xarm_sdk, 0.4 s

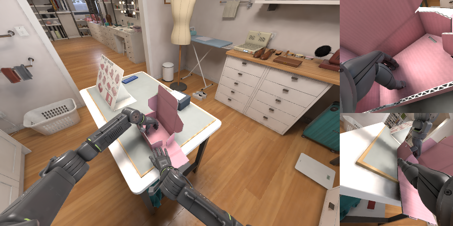R 402 48 799, 24 8 -97, 90 35 26, 24, tips 47 87 62, 23 121 81, 5 126 88, -15 120 85, -34 103 71. L 608 106 825, -1 1 -100, -68 74 2, 42, tips 13 -12 105, 18 -67 106, 3 -66 105, -11 -67 102, -23 -68 92. Base. Head 0 43. Camera 133 0 1403, 74 0 -68, 0 -100 0
right.set_servo_cartesian([402.3, 48.4, 798.8, 165.1, 0.5, 110.8])
right.set_gripper_position(248)
right.move_thumb(46.6, 87.3, 62.0)
right.move_index(22.8, 120.6, 81.1)
right.move_middle(5.0, 126.2, 87.8)
right.move_ring(-14.8, 119.7, 84.6)
right.move_little(-33.9, 103.1, 71.4)
left.set_servo_cartesian([608.4, 105.9, 824.7, 179.1, -0.1, -137.5])
left.set_gripper_position(441)
left.move_thumb(12.7, -12.3, 104.9)
left.move_index(17.8, -66.8, 105.8)
left.move_middle(3.3, -66.5, 105.5)
left.move_ring(-10.7, -66.6, 102.3)
left.move_little(-23.0, -68.3, 92.0)
base.move(0.0, 0.0, 0.0)
head.move(0.0, 42.6)

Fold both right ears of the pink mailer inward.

right.set_servo_cartesian([438.6, 27.4, 802.6, 164.8, 0.2, 126.4])
right.set_gripper_position(244)
right.move_thumb(46.0, 88.1, 62.0)
right.move_index(22.9, 120.3, 82.0)
right.move_middle(2.2, 127.0, 87.9)
right.move_ring(-14.7, 118.7, 84.6)
right.move_little(-34.0, 102.6, 71.5)
left.set_servo_cartesian([608.2, 107.1, 818.4, 178.1, -0.1, -137.4])
left.set_gripper_position(452)
left.move_thumb(12.7, -12.9, 104.9)
left.move_index(17.8, -66.9, 104.8)
left.move_middle(3.4, -68.6, 106.0)
left.move_ring(-10.7, -66.8, 102.3)
left.move_little(-23.1, -67.6, 91.9)
